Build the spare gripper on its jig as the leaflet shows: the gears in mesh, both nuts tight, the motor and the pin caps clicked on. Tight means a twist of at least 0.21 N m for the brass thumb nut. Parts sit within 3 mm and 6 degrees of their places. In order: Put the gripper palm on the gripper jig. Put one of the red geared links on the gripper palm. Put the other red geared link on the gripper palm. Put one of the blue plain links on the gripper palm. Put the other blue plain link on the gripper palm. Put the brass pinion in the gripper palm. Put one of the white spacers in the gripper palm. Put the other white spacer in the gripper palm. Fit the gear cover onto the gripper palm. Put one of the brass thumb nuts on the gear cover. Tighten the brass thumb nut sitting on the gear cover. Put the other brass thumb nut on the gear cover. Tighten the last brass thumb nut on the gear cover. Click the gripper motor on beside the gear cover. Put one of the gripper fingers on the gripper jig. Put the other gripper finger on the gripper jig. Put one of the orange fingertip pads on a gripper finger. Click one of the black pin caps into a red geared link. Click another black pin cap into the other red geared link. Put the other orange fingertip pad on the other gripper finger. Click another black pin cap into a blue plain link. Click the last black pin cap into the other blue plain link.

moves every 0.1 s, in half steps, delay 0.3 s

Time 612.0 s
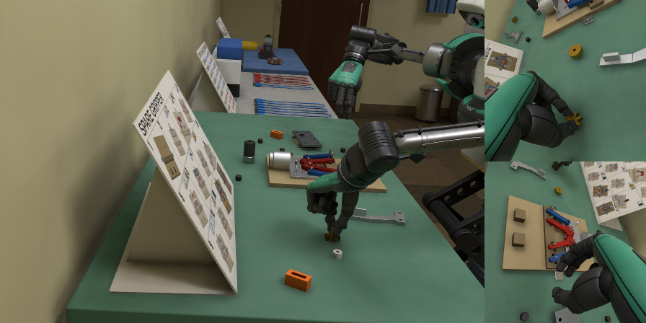C520 R576577572500600500450500414021t515529624i524565625m506565625r490541566l478539560e622545667 L549605451501600500541499409000t515463624i516445625m506456567r490460559l479460554e636543438

L500486500
L500476500
L502468499m500499499r500499499l500499499
L502466499
L500472500e503486501
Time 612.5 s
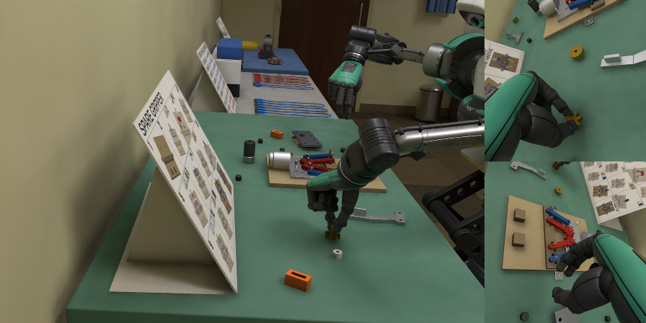C520 R576577572500600500450500414021t515529624i524565625m506565625r490541566l478539560e622545667 L549603451501600500541499409000t515463624i516445625m507456563r490458556l478459552e636543438

L500482500
hold
hold
hold
L501478502
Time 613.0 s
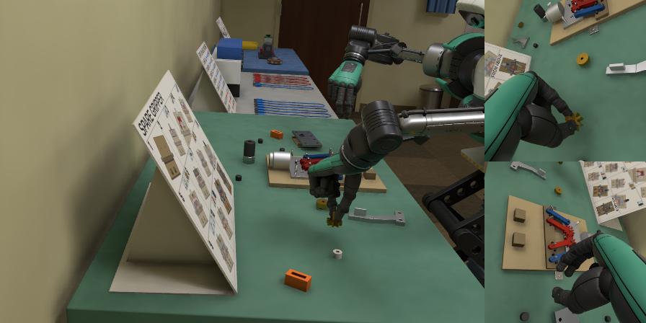C520 R576577572500600500450500414021t515529624i524565625m506565625r490541566l478539560e622545667 L549597451501600500541499409000t515463624i516445625m507455563r490457556l478458551e637541438

L499454509
L497440540500498500500
L495442576500496500500
L491460608500496500500e497482503
L488482626500496500500e486482508
L487494635502494499500e479482517
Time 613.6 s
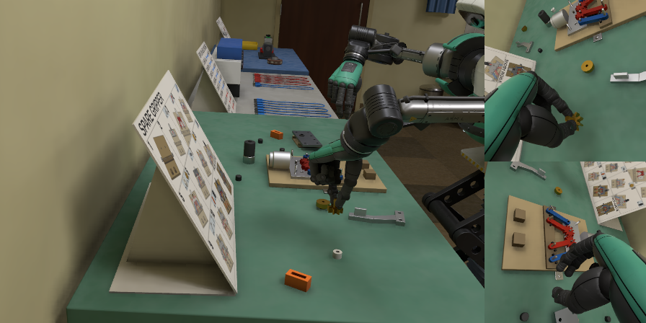C520 R576577571500600500450500414021t515529624i524565625m506565625r490541566l478539560e622545667 L549589454501600500542499409000t515463624i516445625m507455563r490457556l478458551e637539438

L488498637503494501500e472478522
L486498638503496501500
L488500637503496501500
L486500638503494501500e451482542
L488502637e448474552
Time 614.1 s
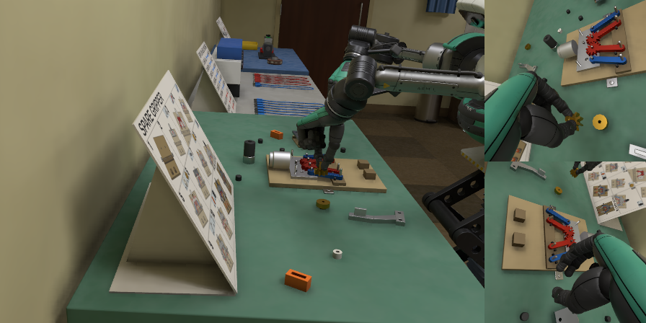C520 R576577572500600500450500414021t515529624i524565625m506565625r490541566l478539560e622545667 L545584486501600500546499411000t515463624i516445625m507455563r490457556l478458551e633534442

L487504635503496501500e447474559
L489510628503496501500e448480563
L490528606503494501500
L493548577
L495552541
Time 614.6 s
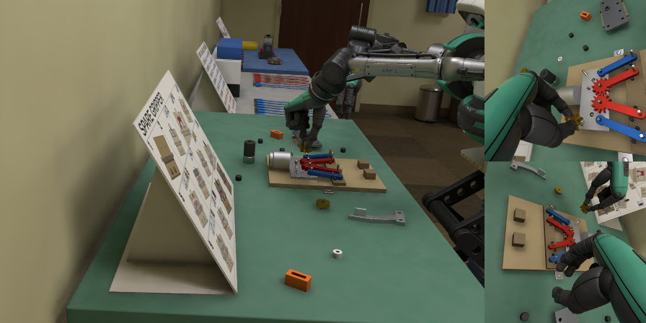C520 R576577572500600500450500414021t515529624i524565625m506565625r490541566l478539560e622545667 L542585522502600501549500413000t515463624i516445625m507455563r490457556l478458551e620528454

L497544514501498502500
L500526500
hold
hold
L500500500
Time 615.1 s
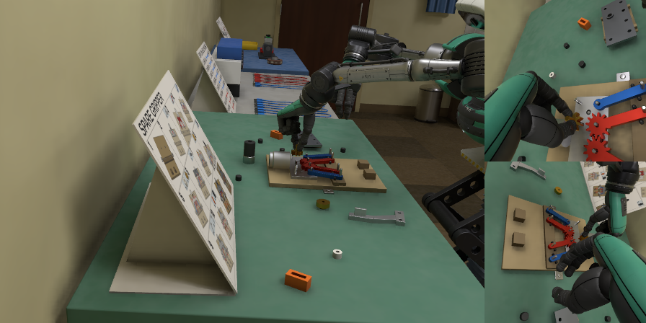C520 R576577572500600500450500414021t515529624i524565625m506565625r490541566l478539560e622545667 L540595540501600502552501414000t515463624i516445625m507455563r490457556l478458551e612529463

hold
L500504500502502499500t503487496
L501506502502504499500
L500506500
L499504498
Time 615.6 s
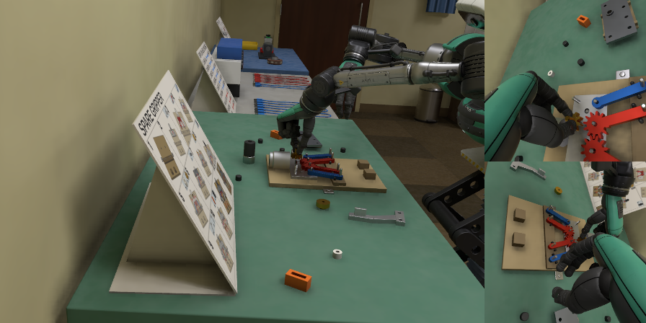C520 R576577572500600500450500414021t515529624i524565625m506565625r490541566l478539560e622545667 L540596540501600502552502415000t515463624i516445625m507455563r490457556l478458551e612530463

L501504497
L504504498
L504502500
L502502504
hold
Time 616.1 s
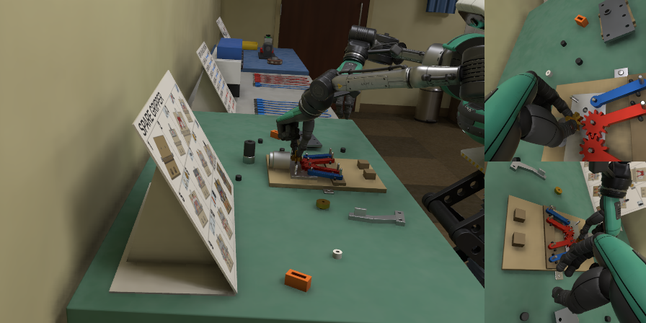C520 R576577572500600500450500414021t515529624i524565625m506565625r490541566l478539560e622545667 L540598539501600503551502414000t516463624i516445625m507455563r490457556l478458551e612531463

L499500503
L497500499
hold
hold
L502500499
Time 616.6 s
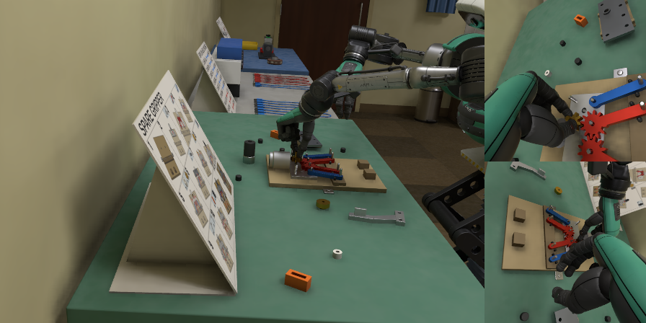C520 R576577572500600500450500414021t515529624i524565625m506565625r490541566l478539560e622545667 L540598540501600503551502414000t516463624i516445625m507455563r490457556l478458551e611531463

hold
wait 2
L500502500
L500506500e499498503
L500506500e499498503
L503504501e500500500
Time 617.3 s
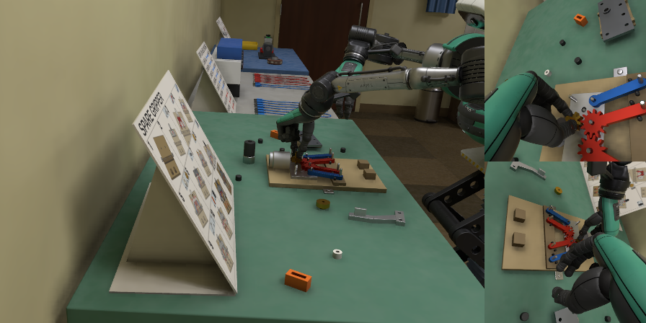C520 R576577572500600500450500414021t515529624i524565625m506565625r490541566l478539560e622545667 L540599540501600503551502414000t516463624i516445625m507455563r490457556l478458551e611532463

L503504501e500500500
hold
L500500500
Lt501488496
Lt501491497i502510497
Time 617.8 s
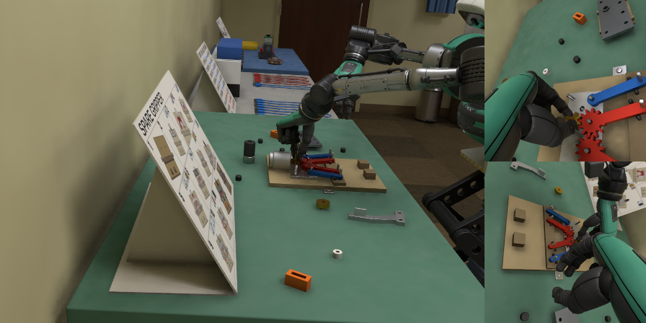C520 R576577572500600500450500414021t515529624i524565625m506565625r490541566l478539560e622545667 L540600540501600503551502414000t516463624i516445625m507455563r490457556l478458551e611531463

Lt500497499i500503499
Lt500501500i500499500
Lt500501500
Lt500502500i500498500
Lt500502500i499498500
Lt500503500i499497500
Lt500502500i499496500m500500501r500500501l500501501
Lm500501505r500502504l500502503
Li500498500m500501504r500501504l501502505
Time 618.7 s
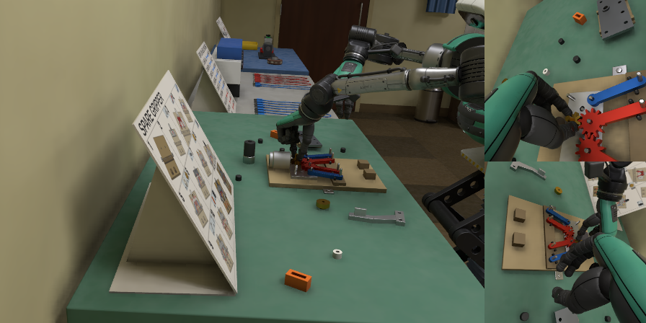C520 R576577572500600500450500414021t515529624i524565625m506565625r490541566l478539560e622545667 L540600540501600503551502414002t516466624i516442626m507455563r490457556l478458551e611531464

Lm500501507r500502506l501501503
Lt499500500m500500504r500501505l501502503
L500498500m500499504r500500504l501502503
L500494500m500500502r500500502
L500486500m500501503r500500502l500500502
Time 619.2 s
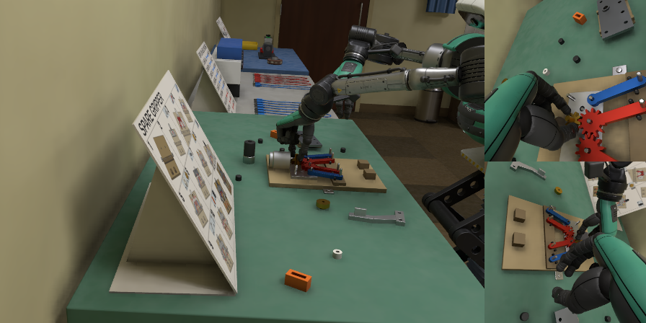C520 R576577572500600500450500414021t515529624i524565625m506565625r490541566l478539560e622545667 L540600540501600503551502414005t516468624i516438626m507457568r490459560l478460555e611531464

L502472499m499500502
L502458499m499500502
L500444500l500499501
L500436500m500500501e511474500
L500442500e509476501
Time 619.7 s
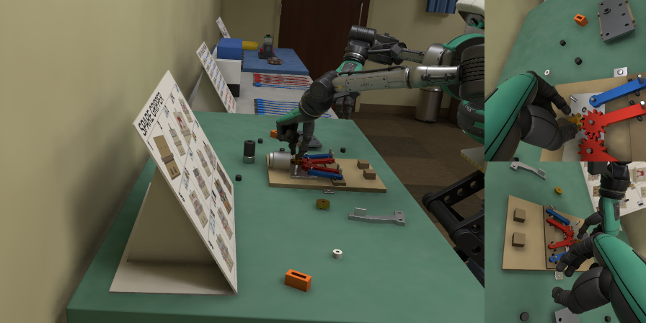C520 R576577572500600500450500414021t515529624i524565625m506565625r490541566l478539560e622545667 L540597540501600503551502414005t515468624i516438626m507457573r490460565l479462558e612530463

L501456502e505482502
L501478502
L500492500
hold
hold
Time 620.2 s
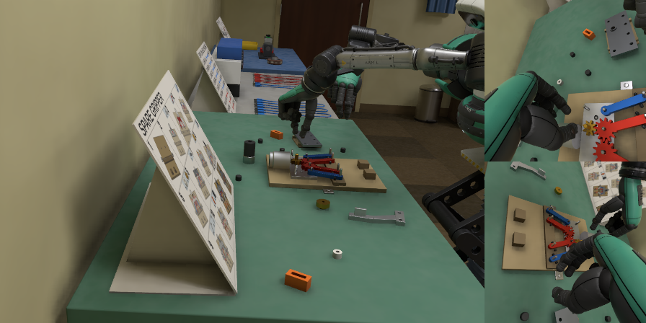C520 R576577572500600500450500414021t515529624i524565625m506565625r490541566l478539560e622545667 L540584540501600503551502414005t515468624i516438626m506457574r490460565l479461559e613525463

hold
Lt500505501i500493501m500500504
Lt500518503i499479502m499496521
Lt500533502i505466501m498473543
Lt500537498i505467498m499448544
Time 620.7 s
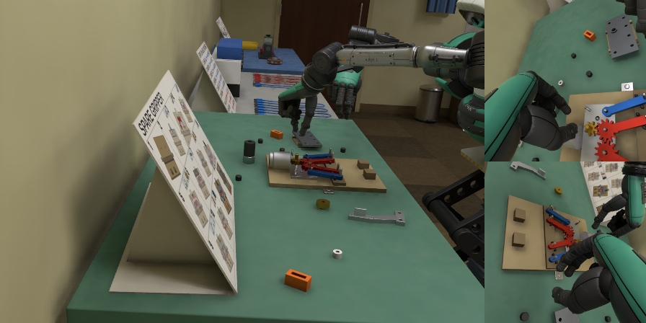C520 R576577572500600500450500414021t515529624i524565625m506565625r490541566l478539560e622545667 L540583540501600503551502414005t515468624i516438626m506457574r490460565l479461559e614525463

Lt500527496i505477496m500448527
Li505489497m502462507
Lm502482500
hold
L501498497t500498501i501503501m500504500
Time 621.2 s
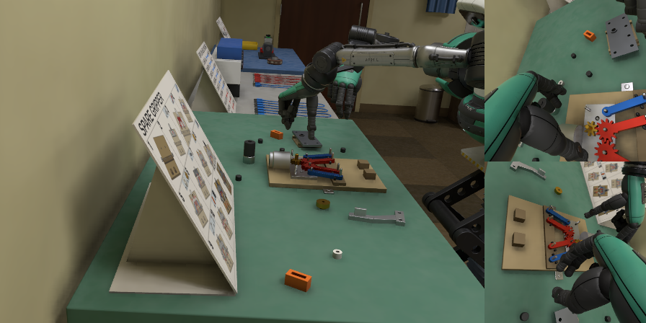C520 R576577572500600500450500414021t515529624i524565625m506565625r490541566l478539560e622545667 L540583540501600503551502414086t515507625i520400626m505411625r490460565l479461559e614525463

L503492486t500492501i500510501m500512500
L504488468t500489501i500511501m500512500
L504496438500496500500t500487501i500511500m500512500
L506506411i500511500m500512500e539512449
L509514388500496500500i500511500m500512500e546514444
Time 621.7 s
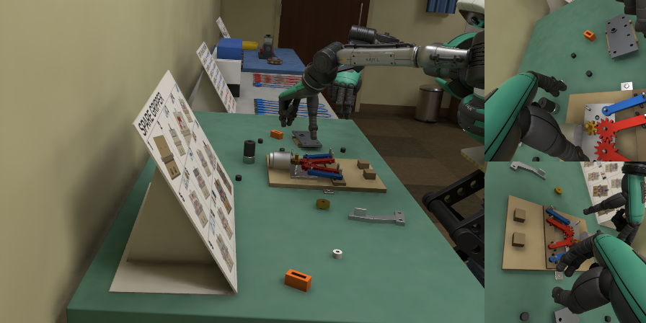C520 R576577572500600500450500414021t515529624i524565625m506565625r490541566l478539560e622545667 L540582539501600503551502414095t515510624i524399626m506400625r490460565l479461559e614525462

L509514377497494499500t500497498i500511500m500512500
L510516372497494499500t500492499i500511500m500512500
L511518372497494499500t500490500i500512500m500512500
L510518372497494499500t500489500i500512500m500505500e548526460
L510516372498494501500t500489500i500506500m500505500e544520466
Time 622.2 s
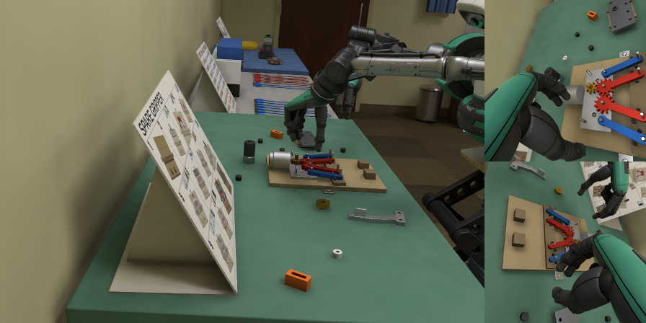C520 R576577572500600500450500414021t515529624i524565625m506565625r490541566l478539560e622545667 L542584515501600503554502416063t515496625i524417626m506419625r490460565l479461559e624528450

L510516372498494501500t500489500i500504500m500503500e540520472
L510516372t501500500i500502500m500502500e534520477
L510518372497496499500t501496499i500504499m500504499r500500499l500500499e526518485
L508516373497494499500t500496500i500501500m500501500r500500501l501500500e521516489
L509516377497494499500t500495500i500501500m500501500r499500500e514512492
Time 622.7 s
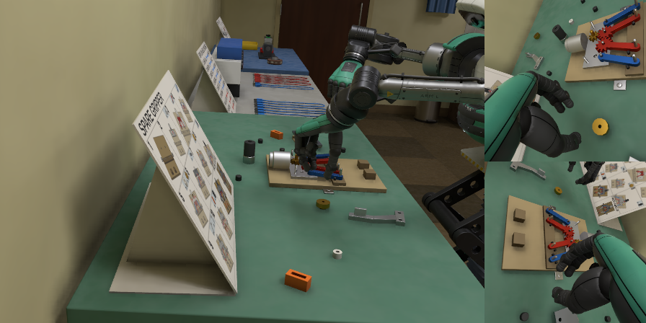C520 R576577572500600500450500414021t515529624i524565625m506565625r490541566l478539560e622545667 L545588481500600502558501419034t515480625i524431626m506431625r490460565l479461559e637536439

L511518381497494499500t500492499i499503499m500503499r500500499l500500499e507512497
L509518397t500499500i500499500m500499500r500500501l500500501e498510501
L506518415498496501500r500500501l500500501e494506502
L503524445l500500501
L501526471t500501500
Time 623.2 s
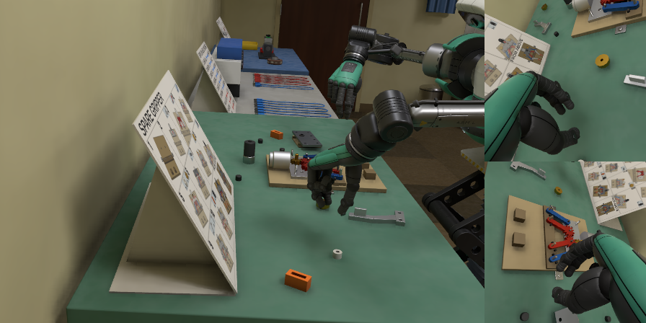C520 R576577572500600500450500414021t515529624i524565625m506565625r490541566l478539560e622546667 L548593448501600500562500422025t515474624i524435625m506434625r490460565l479461559e642540436

L501516491499498498500
hold
L500500500
hold
L500502500
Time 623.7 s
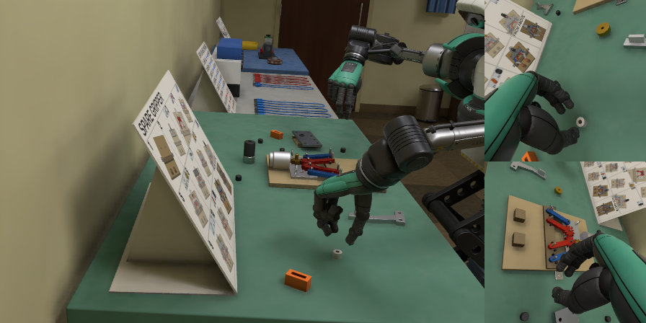C520 R576577572500600500450500414021t515529624i524565625m506565625r490541566l478539560e622545667 L549599435501600500564499423027t515474624i524433625m506432625r490460566l479461560e640542437

L503520501
L503538503501502502500
L503542501
L502534499
L500520500
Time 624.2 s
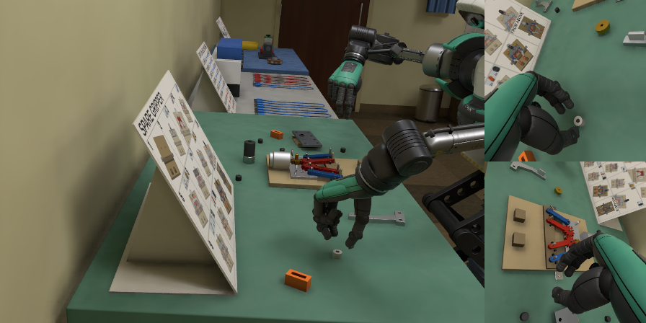C520 R576577572500600500450500414021t515529624i524565625m506565625r490541566l478539560e622545667 L549602435501600500564499423027t515474624i524433625m506432625r490460566l478461560e640542437

hold
hold
hold
Lt500495500i500505500m500505500
hold
Li500506500m500505500
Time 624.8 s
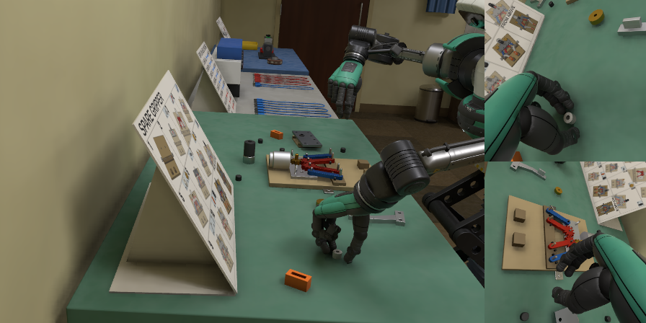C520 R576577572500600500450500414021t515529624i524565625m506565625r490541566l478539560e622545667 L549608435501600500563500423027t515474624i524433625m506432625r490460566l478461560e640544437

Lt500496500i500506500m500505500
Lt500496500i500506500m500505500
Li500506500m500505500
Lt500496500i500506500m500505500
Lt499500500i500507500m500505500
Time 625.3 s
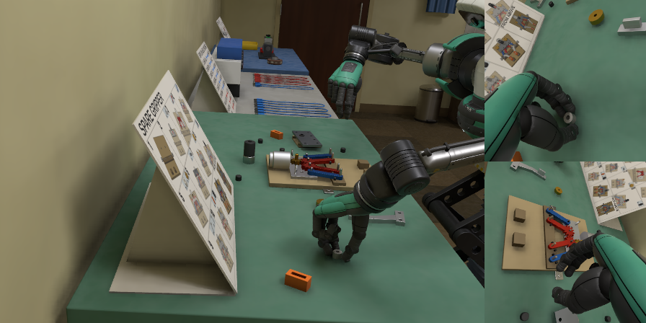C520 R576577572500600500450500414021t515529624i524565625m506565625r490541566l478539560e622545667 L549608435501600500563500423014t515469624i524440626m506439625r490460566l478461560e640544437

L502500499t500496499i499503499m500501499
Lt501490497i498503498m500502498r500500498l500500498
Lt502484495i498504497m500504497r500500497l501500497
Lt502487496i499502497m500504498
L500496500t502491497m500503498r500500497l501499497
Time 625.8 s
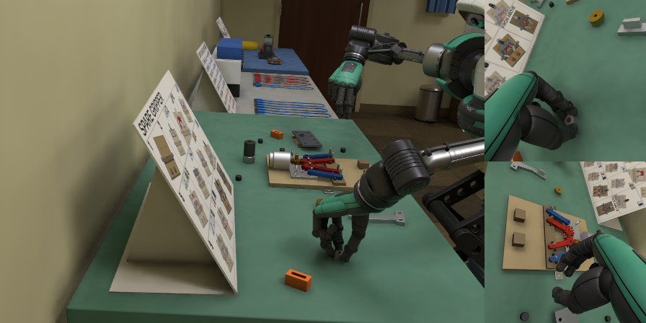C520 R576577572500600500450500414021t515529624i524565625m506565625r490541566l478539560e622545667 L549608435501600500563500423008t515468625i524447627m506443625r490460566l478461560e640544437

L500492500t502492498i499505498m499504498r500500497
L500482500l500500498
L500472500i499506498r500500497l500500498
L500466500t502491497l500500498
L500468500r500499497l500499498
